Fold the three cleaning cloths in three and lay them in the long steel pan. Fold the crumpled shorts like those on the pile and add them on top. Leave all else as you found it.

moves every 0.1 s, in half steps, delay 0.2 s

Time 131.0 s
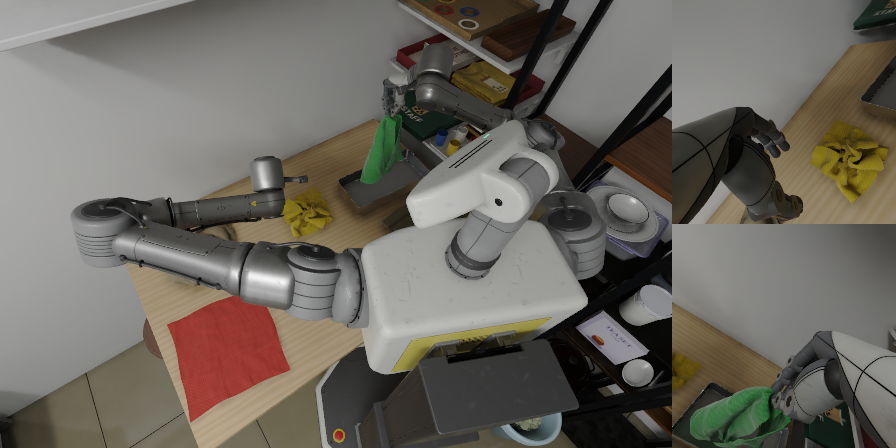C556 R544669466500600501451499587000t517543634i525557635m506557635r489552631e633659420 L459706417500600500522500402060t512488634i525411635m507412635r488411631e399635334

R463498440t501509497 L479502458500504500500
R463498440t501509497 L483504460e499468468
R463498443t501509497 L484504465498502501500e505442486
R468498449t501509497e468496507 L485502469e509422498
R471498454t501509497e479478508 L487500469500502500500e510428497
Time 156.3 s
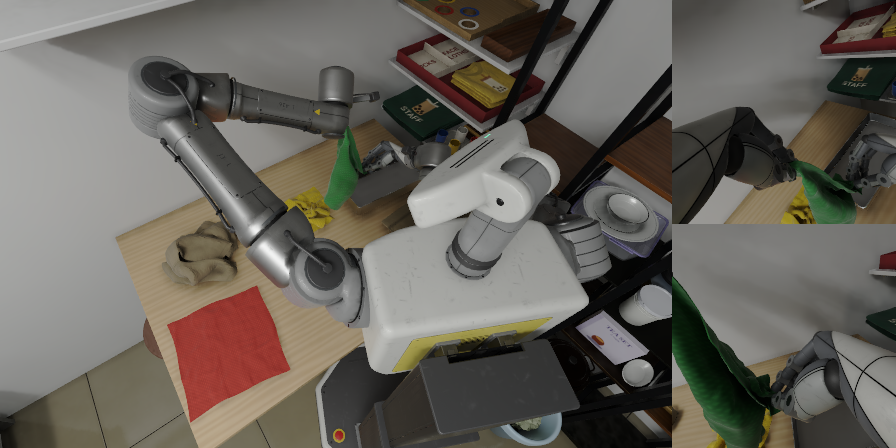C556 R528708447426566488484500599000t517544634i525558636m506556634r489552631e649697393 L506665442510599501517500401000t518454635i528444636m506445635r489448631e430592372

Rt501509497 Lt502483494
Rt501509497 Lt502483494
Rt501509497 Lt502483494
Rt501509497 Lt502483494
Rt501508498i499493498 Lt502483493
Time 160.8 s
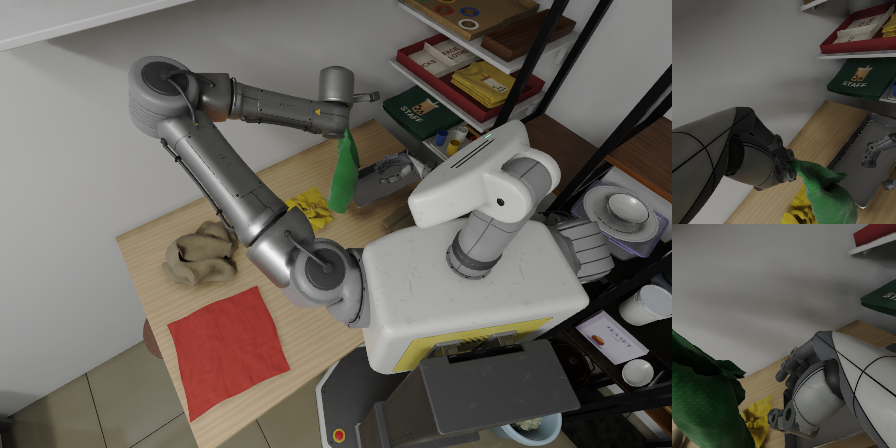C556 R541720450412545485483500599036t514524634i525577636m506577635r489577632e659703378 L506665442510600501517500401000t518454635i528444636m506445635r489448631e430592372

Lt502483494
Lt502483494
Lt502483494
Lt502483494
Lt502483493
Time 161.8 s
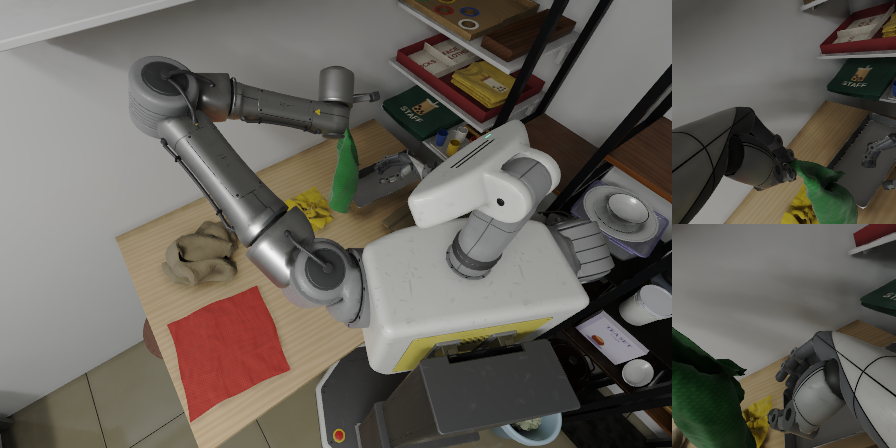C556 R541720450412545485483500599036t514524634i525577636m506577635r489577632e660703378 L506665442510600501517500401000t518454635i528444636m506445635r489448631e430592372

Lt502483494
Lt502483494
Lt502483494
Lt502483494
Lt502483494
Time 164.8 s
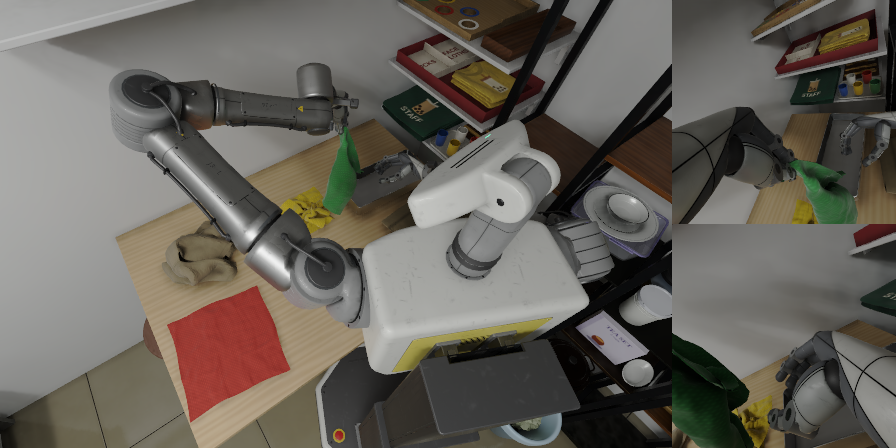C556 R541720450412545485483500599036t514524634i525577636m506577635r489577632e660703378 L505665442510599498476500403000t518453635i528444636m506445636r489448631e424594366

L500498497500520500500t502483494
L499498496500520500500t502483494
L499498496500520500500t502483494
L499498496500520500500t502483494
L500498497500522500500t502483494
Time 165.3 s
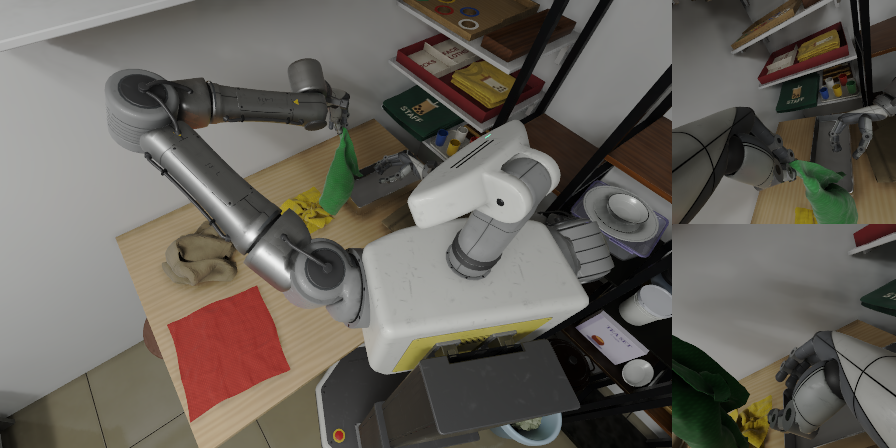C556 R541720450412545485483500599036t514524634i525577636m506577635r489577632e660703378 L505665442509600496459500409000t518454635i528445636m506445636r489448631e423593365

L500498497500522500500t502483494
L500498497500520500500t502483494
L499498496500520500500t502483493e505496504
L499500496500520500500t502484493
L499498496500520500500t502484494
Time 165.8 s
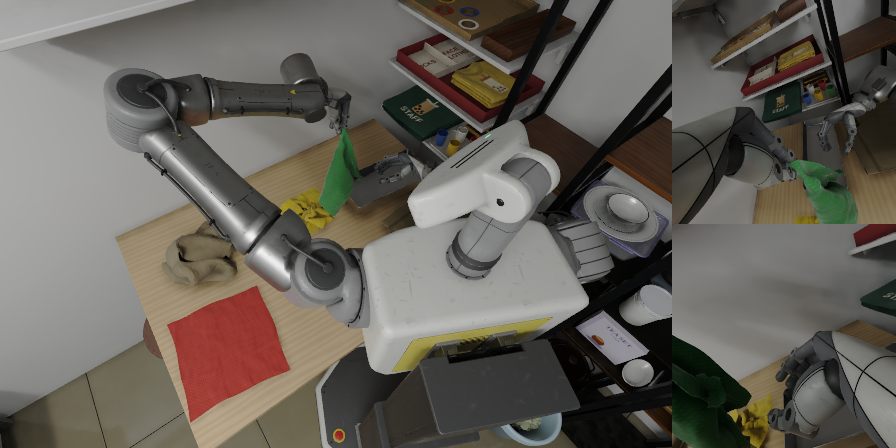C556 R541720450412545485483500599036t514524634i525577636m506577635r489577632e660703378 L505665441508600494441500419000t518453635i528444636m506445636r489448631e423593364

L499498496500520500500t502483494
L499498498500520500500t502483494
L500498497500520500500t502483494
L499498496500520500500t502483494
L499498496500520500500t502483494
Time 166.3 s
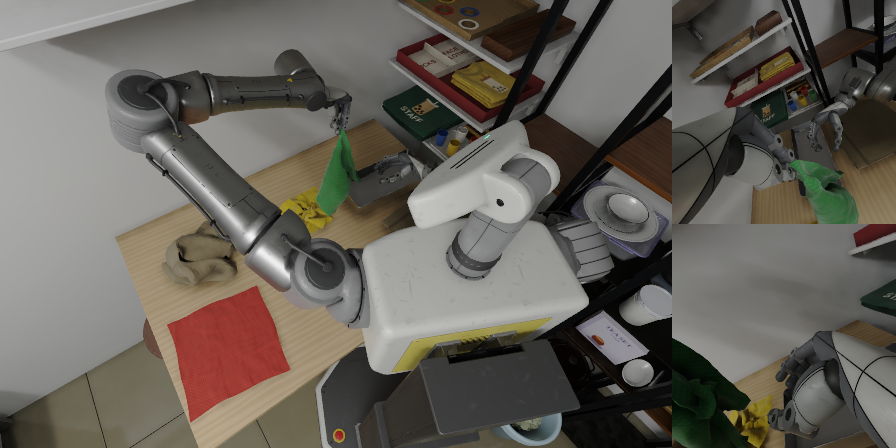C556 R541720450412545485483500599036t514524634i525577636m506577635r489577632e660703378 L504665441507600493427500431000t518453635i528444636m506445636r489448631e423594365

L498498497500518500500t502483493
L500498497500514500500t502484493
L500500497500510500500t502484494
Lt502483494
Lt502483494
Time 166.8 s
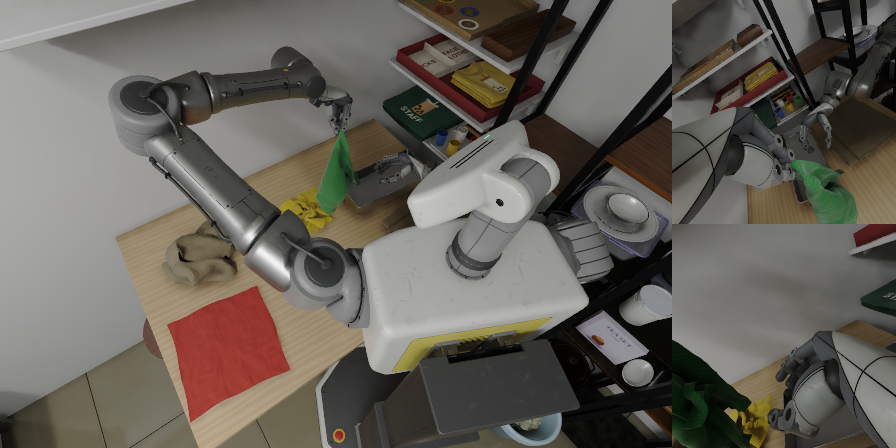C556 R541720450412545485483500599036t514524634i525577636m506577635r489577632e660703378 L504665441506600492418500443000t518454635i528445636m506445636r489448631e423597367

Lt502483494
Lt502483494
Lt502483494
L500498497t502483494
Lt502484494
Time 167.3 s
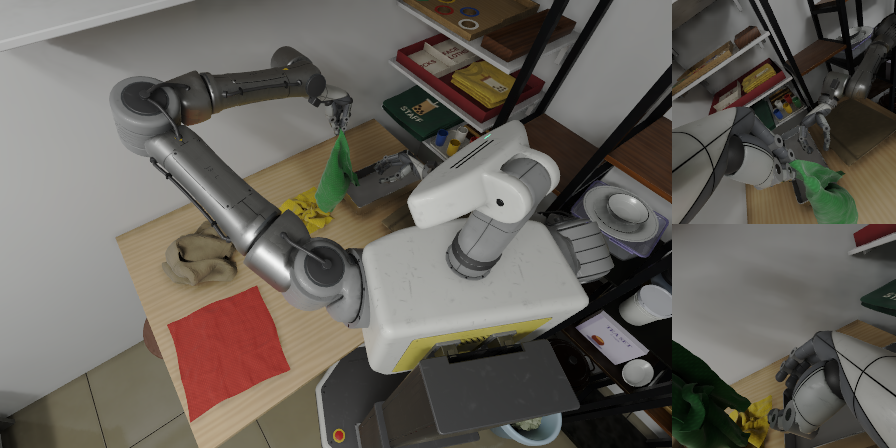C556 R541720450412545485483500599036t514524634i525577636m506577635r489577632e660703378 L504665441506600492417500444000t518453635i528444636m506445636r489448631e423598367

L499498496t502484494
Lt502484494
Lt502484494
Lt502484494
Lt502484494
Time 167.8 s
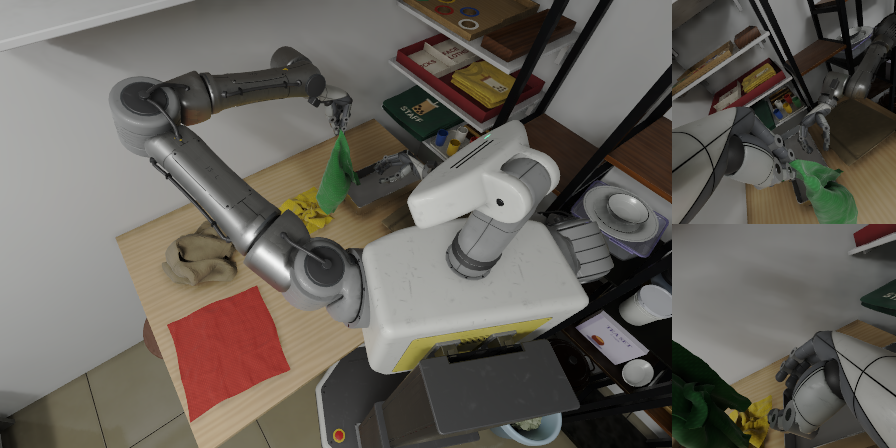C556 R541720450412545485483500599036t514524634i525577636m506577635r489577632e660703378 L504665441506600492417500444000t518453635i528444636m506445636r489448631e422598367

Lt502484494
Lt502484494
Lt502484494
Lt502484494
Lt502484494
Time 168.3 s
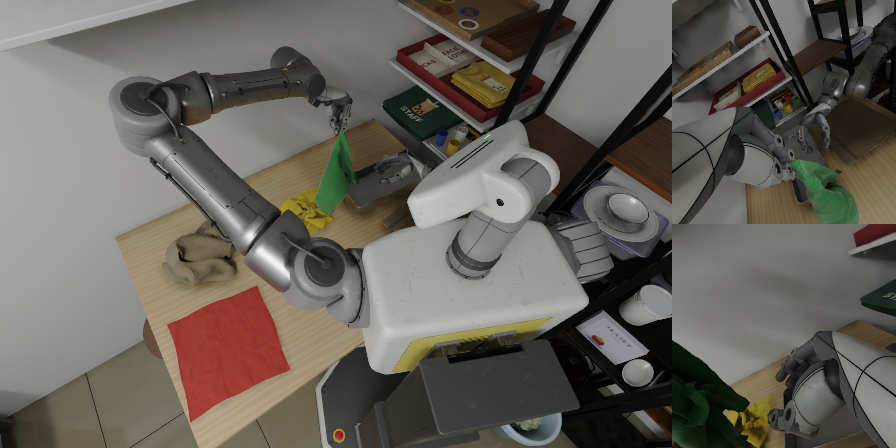C556 R541720450412545485483500599036t514524634i525577636m506577635r489577632e660703378 L504665441506600492417500444000t518453635i528444636m506445636r489448631e422598367

Lt502484494
Lt502484494
Lt502484494
Lt502484494
Lt502484494
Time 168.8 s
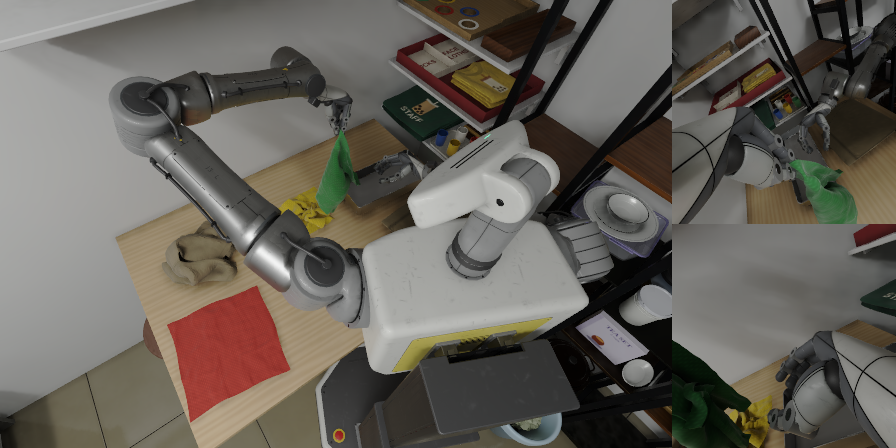C556 R541720450412545485483500599036t514524634i525577636m506577635r489577632e660703378 L504665441506600492417500444000t518453635i528444636m506445636r489448631e422598367

Lt502484494
Lt502484494
Lt502484494
Lt502484494
Lt502484494
R500498497497500500500t500502500i500497500m500498500r500497500 Lt502484494
R499498498496500501500t501505500i500494500m500495500r500494500 Lt502484494
R496496498491500502500t501505500 Lt502484494
R495496496487500502500t501504500m500496500 Lt502484494
R492496496482500503500t500504499i500497499m500499500 Lt502484494
R492496496478500504500t500500501i500500499m500499500 Lt502484494
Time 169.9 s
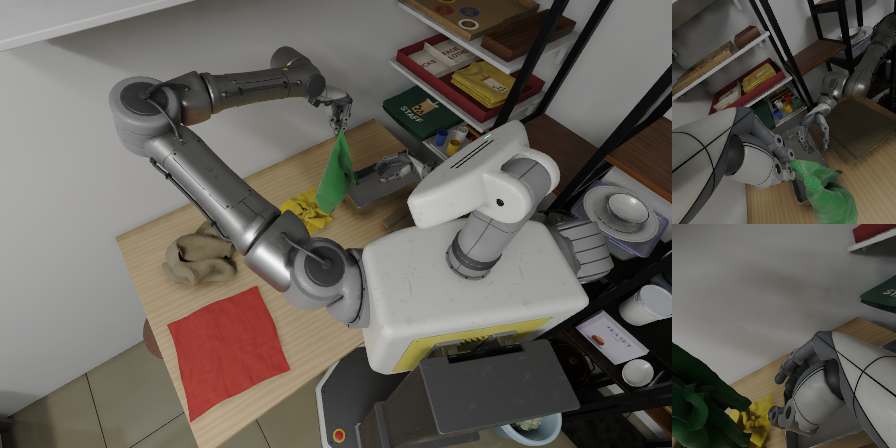C556 R541720450412544484483502599030t515527634i525572636m506574635r489573632e660702379 L504665441506600492417500444000t518453635i528444636m506445636r489448631e422598367

R492496496475502503500t500501500i500499500 Lt502484494
R492496496475502503500t500504499i500498500m500499500 Lt502484494
R492496496475502503500t500501500i500501500 Lt502484494
R492496496475500503500t500499500 Lt502484494
R492496496475500503500 Lt502484494
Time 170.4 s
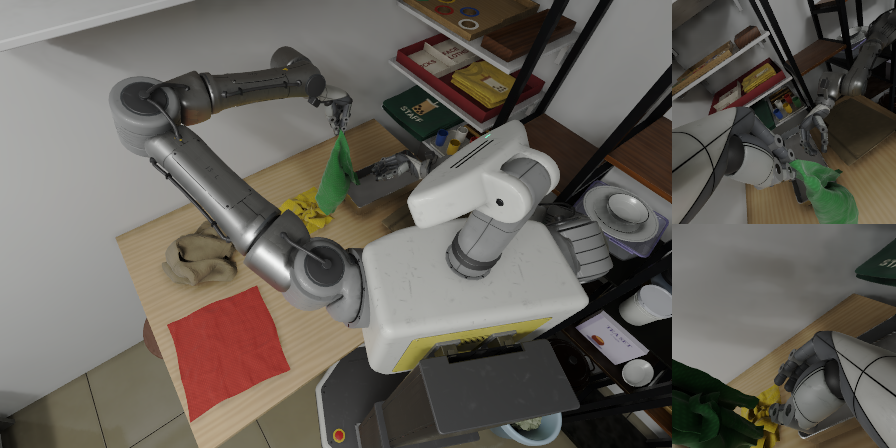C556 R538719449410537476484522596022t515532634i525569635m506571635r489571632e659699383 L504665441506600492417500444000t518453635i528444636m506445636r489448631e422598367

R490496497475502503500e497476527 Lt502484494
R491496494475502503500e496476525 Lt502484494
R491496494474502505500e495478524 Lt502484494
R492496496474500505500e491482522 L500498497t502484494
R492496496472500503500e491484522 Lt502484494
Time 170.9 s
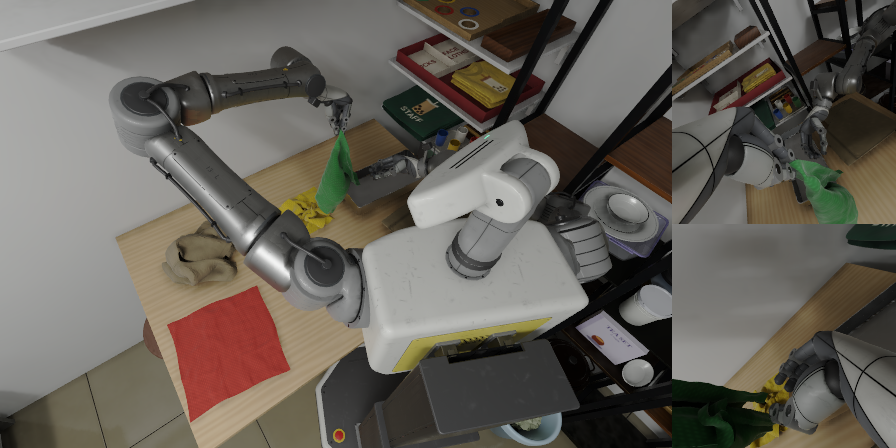C556 R536718448409527470484543589024t515531634i525571635m506571635r489571632e659694388 L504665441506600492417500444000t518453635i528444636m506445636r489448631e422598367

R491496494474502502500e491484522 Lt502484494
R491496494475502503500e491484522 Lt502484494
R492498496474500505500e490484520 Lt502484494
R492498496474500505500e489486518 Lt502484494
R491496494474502505500 Lt502484494
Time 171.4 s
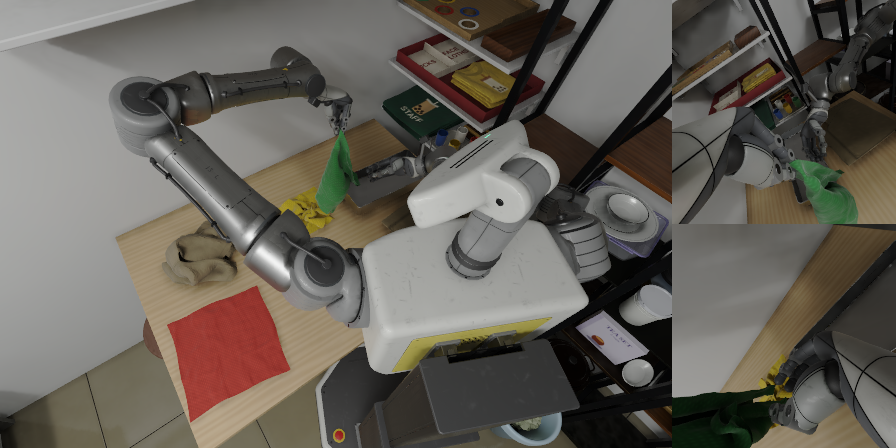C556 R533717447407516466483562576024t515531634i525571635m506571635r489571632e658690393 L504665441506600492417500444000t518453635i528444636m506445636r489448631e422598367

R491496494472502503500 Lt502484494
R491496494472502503500 Lt502484494
R491496494474500505500 Lt502484494
R490496493474500505500 Lt502484494
R491496494475500503500 Lt502484494
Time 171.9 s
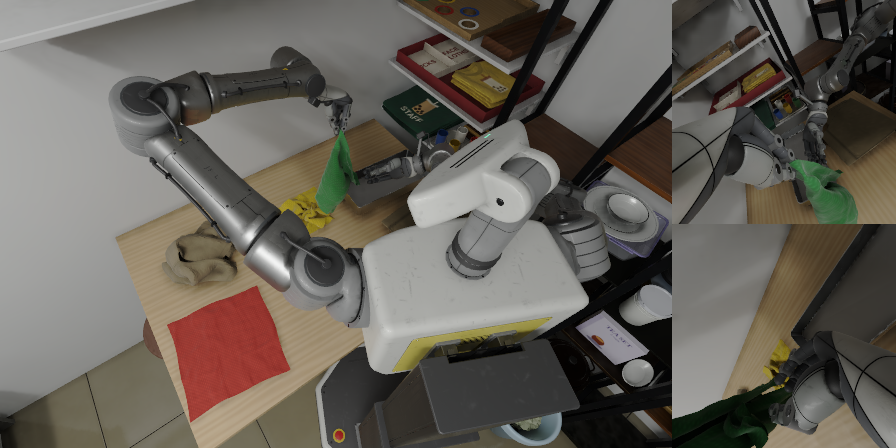C556 R531717447407505465481577561024t515531634i525571635m506571635r489571632e656688396 L504665441506600492417500444000t518453635i528444636m506445636r489448631e422598367

R491496494475502503500 Lt502484494
R491498494474502505500 Lt502484494
R491498494474502505500 Lt502484494
R491496494475500503500 Lt502484494
R491496494475500503500 Lt502484494
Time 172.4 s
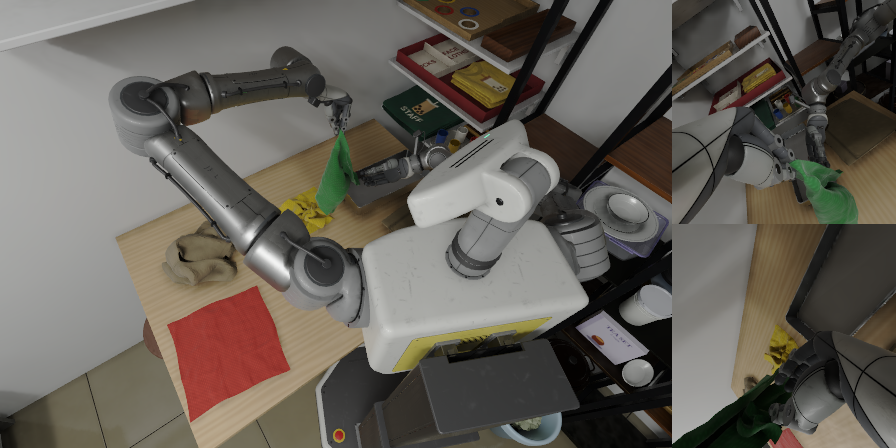C556 R528716446406491467478589539024t515531634i525571635m506571635r489571632e653688397 L504665441506600492417500444000t518453635i528444636m506445636r489448631e422598367

R492496493475500503500 Lt502484494
R492496493475502503500 Lt502484494
R490496493475502503500 Lt502484494
R490496493476502505500 Lt502484494
R492496493478500504500 Lt502484494
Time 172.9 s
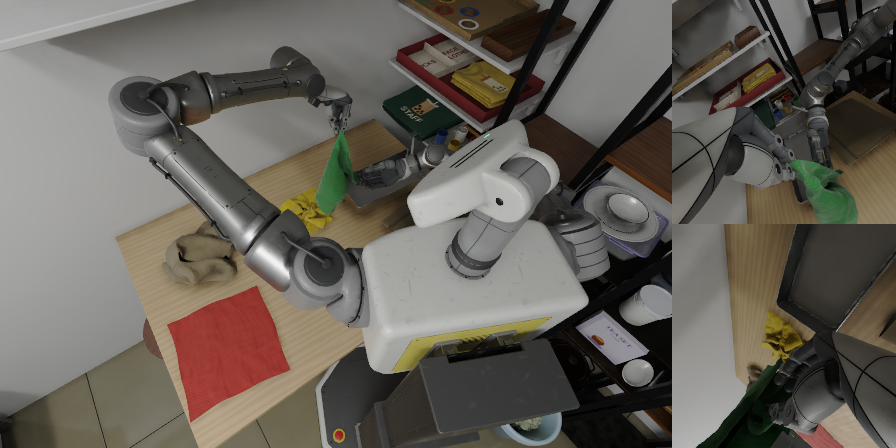C556 R526715445406481471475595518024t515531634i525571635m506571635r489571632e650689398 L504665441506600492417500444000t518453635i528444636m506445636r489448631e422598367

R494498495481500501500 Lt502484494
R494496495487500502500 Lt502484494
R496498495490500503500 Lt502484494
R499498496 Lt502484494
Lt502484494
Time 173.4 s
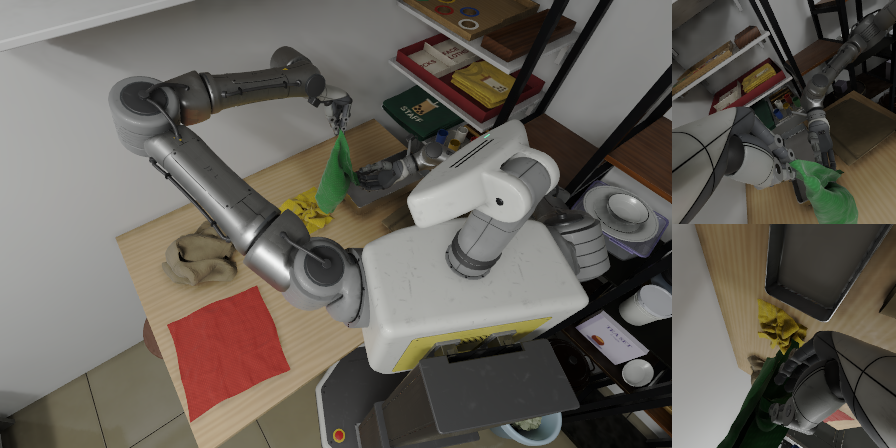C556 R524714444407473476472596500024t515531634i525571635m506571635r489571632e647691399 L504665441506600492417500444000t518453635i528444636m506445636r489448631e422598367

R500496497500500500500 Lt502484494
R502498499 Lt502484494
Lt502484494
R498498497 Lt502484494
R493498498 Lt502484494
R490496497 Lt502484494
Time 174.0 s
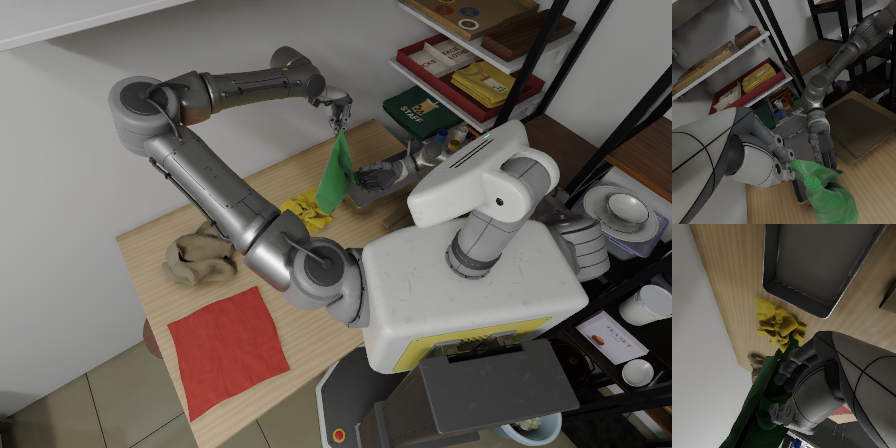C556 R523714444407472477471596497024t515531634i525571635m506571635r489571632e646691398 L504665441506600492417500444000t518453635i528444636m506445636r489448631e422598367

R488496497 Lt502484494
R486496495 Lt502484494
R486496495 Lt502484494
R485496496 Lt502484494
R485496496 Lt502484494
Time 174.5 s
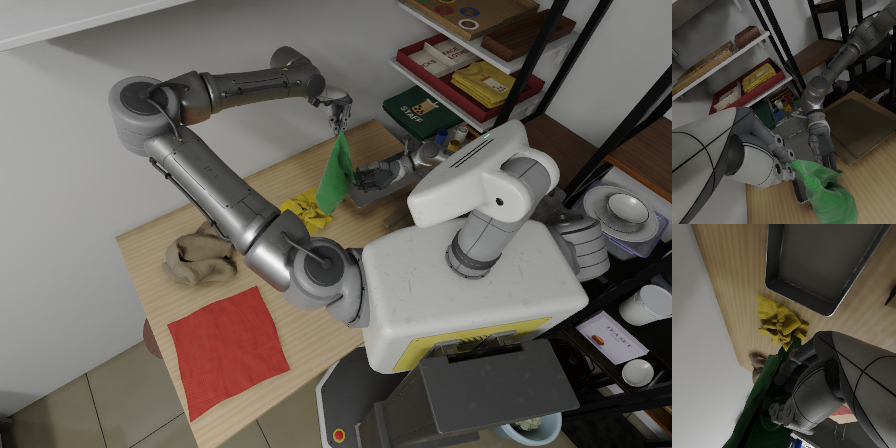C556 R521714444407471477471596497024t515531634i525571635m506571635r489571632e645692399 L504665441506600492417500444000t518453635i528444636m506445636r489448631e422598367

R485498496 Lt502484494
R486496495 Lt502484494
R486496495 Lt502484494
R486496498 Lt502484494
R486496498 Lt502484494
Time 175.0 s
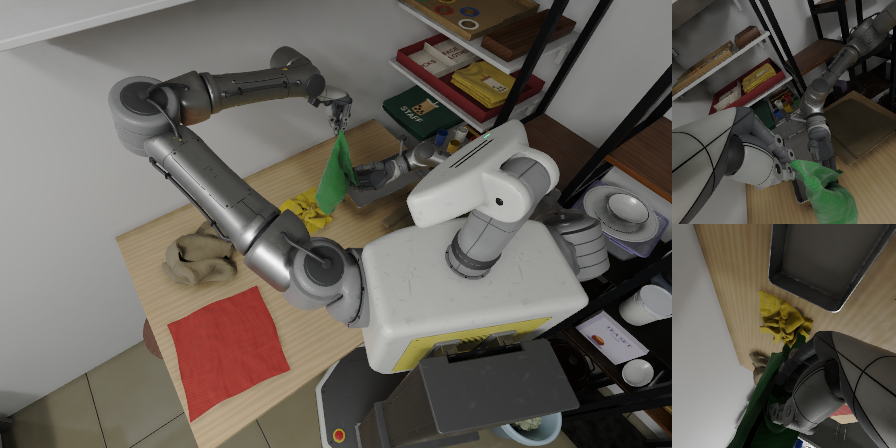C556 R517713443407472476471596497024t515531634i525571635m506571635r489571632e642692401 L504665441506600492417500444000t518453635i528444636m506445636r489448631e422598367

R488496497 Lt502484494
R492496496 Lt502484494
R495498496 Lt502484494
R498498497 Lt502484494
Lt502484494
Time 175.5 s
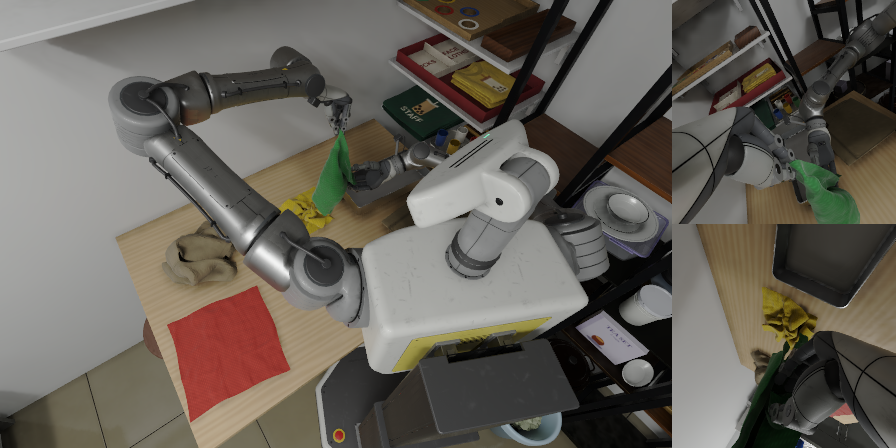C556 R513713443407471477471596497024t515531634i525571635m506571635r489571632e640692402 L503665441506600492417500444000t518453635i528444636m506445636r489448631e422598367

Lt502484494
Lt502484494
Lt502484494
Lt502484494
Lt502484494
R503498498 Lt502484494
Lt502484494
Lt502484494
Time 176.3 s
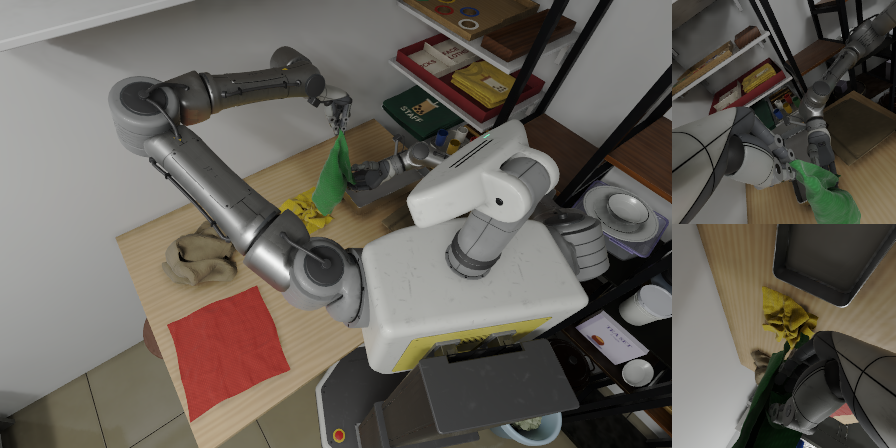C556 R513713443407472477471596497024t515531634i525571635m506571635r489571632e639692402 L504665441506600492417500444000t518453635i528444636m506445636r489448631e422598367

Lt502484494
Lt502484494
Lt502484494
Lt502484494
R500498497500500503500 Lt502484494
R499500498499500506500 Lt502484494
R499500498497500510500 Lt502484494
R497500500497500512500 Lt502484494
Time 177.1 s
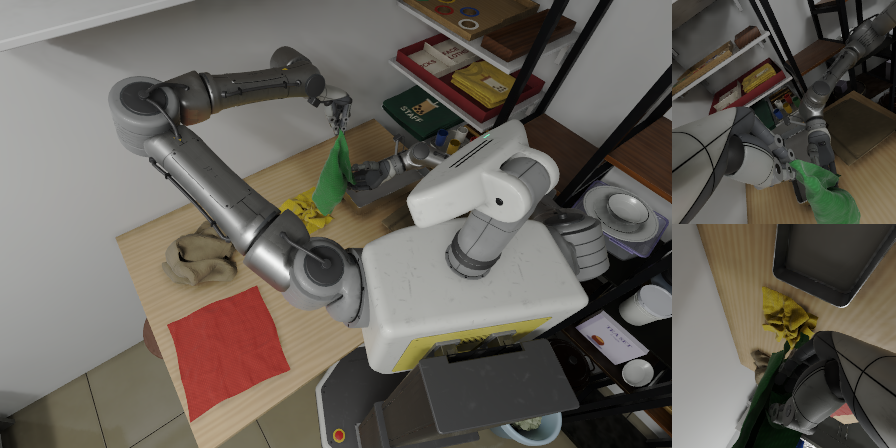C556 R513713443407471477471596497024t515531634i525571635m506571635r489571632e639692401 L504665441506600492417500444000t518453635i528444636m506445636r489448631e422598367

R496500498496500515500 Lt502484494
R497500500497500517500 Lt502484494
R496500498496498518500 Lt502484494
R496502498496500518500 Lt502484494
R494500499496500518500 Lt502484494
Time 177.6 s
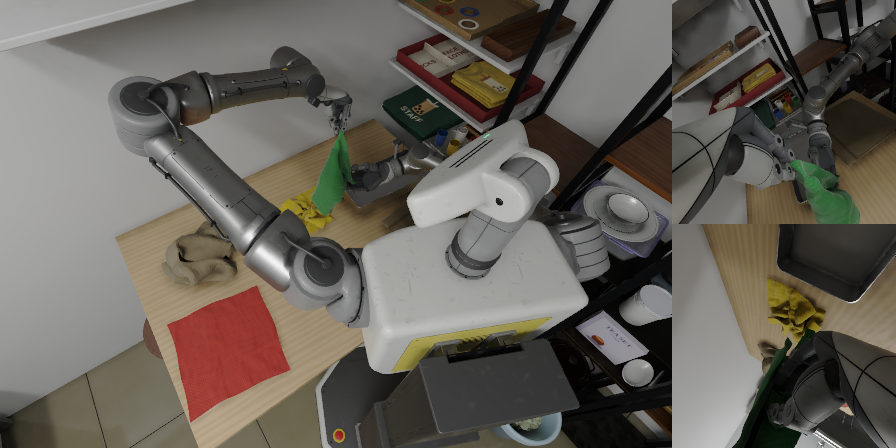C556 R512713443411461477462592495024t515531634i525571635m506571635r489571632e636698398 L504665441506600492417500444000t518453635i528444636m506445636r489448631e422598367

R496500501496500518500 Lt502484494
R496500498496498518500 Lt502484494
R496500498497500517500i500501500 Lt502484494
R496500498496500515500t500504499i500499500m500499500r500496500 Lt502484494
R496500498496500515500t501508498i499496499m500498499r500495500 Lt502484494
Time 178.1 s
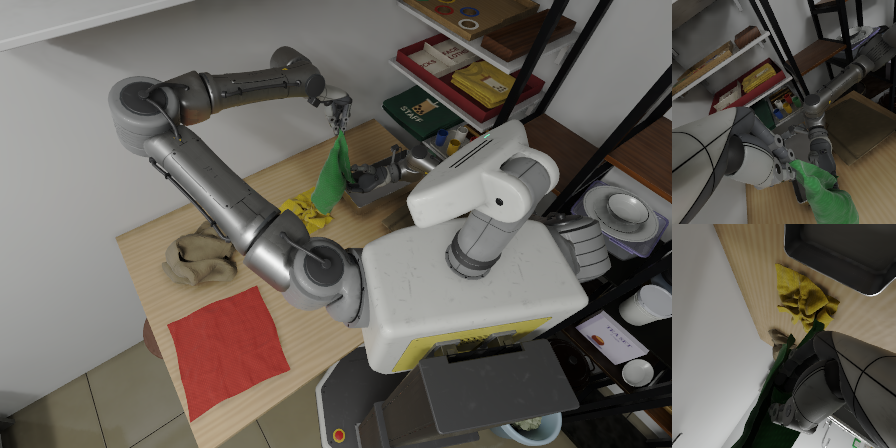C556 R511713444419445478446584491024t515531634i525571635m506571635r489571632e629705393 L504665441506600492417500444000t518453635i528444636m506445636r489448631e422598367

R497500500497500512500t501509498 Lt502484494
R499500498499500508500t500505499 Lt502484494
R500498497499500506500t499501500m500499500 Lt502484494
Rt499499501i500501501 Lt502484494
Rt499497501r500499500 Lt502484494
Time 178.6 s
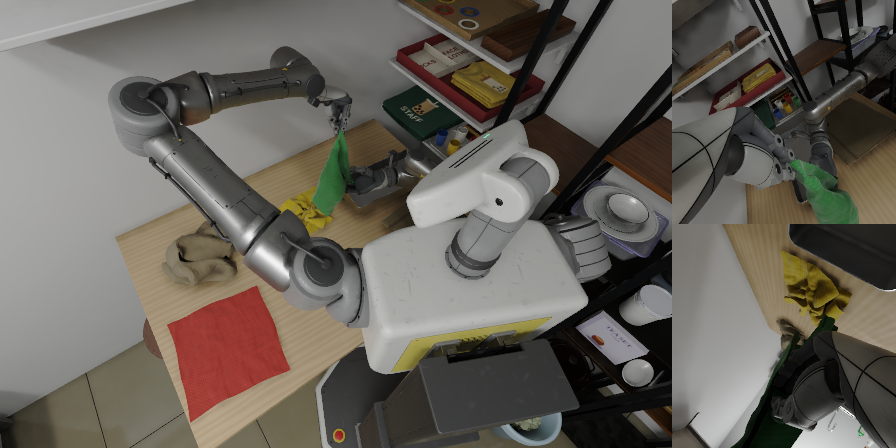C556 R510713444426436480437577488013t517539632i524567634m506569634r489566632e623709390 L503665441506600492417500444000t518453635i528444636m506445636r489448631e422598367

Rm500500501 Lt502484494
Rr500498500 Lt502484494
Lt502484494
Rt499498501 Lt502484494
Lt502484494
